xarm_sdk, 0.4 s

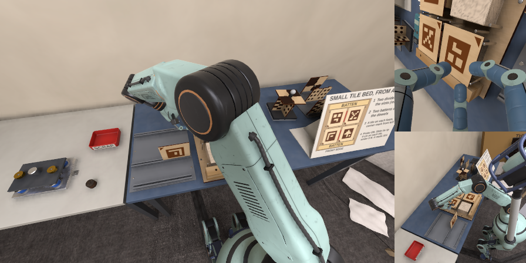R 462 134 158, -6 -71 -70, 30 66 -69, 28, tips 0 -22 147, 19 11 147, -19 11 146. Base. Head -12 53. Camera 49 195 627, 60 -12 -79, -20 -98 0
arm.set_servo_cartesian([462.4, 133.6, 158.3, -135.7, 10.1, 165.3])
arm.set_gripper_position(165)
arm.move_thumb(0.0, -21.8, 146.8)
arm.move_index(18.8, 10.7, 146.6)
arm.move_middle(-18.9, 11.2, 146.5)
base.move(0.0, 0.0, 0.0)
head.move(-11.5, 52.6)

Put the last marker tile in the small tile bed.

arm.set_servo_cartesian([445.3, 151.5, 174.9, -148.6, 15.1, 151.4])
arm.set_gripper_position(166)
arm.move_thumb(0.0, -22.4, 146.8)
arm.move_index(19.0, 10.7, 146.6)
arm.move_middle(-19.0, 11.4, 146.4)
base.move(0.1, -0.2, 0.0)
head.move(-11.7, 52.6)
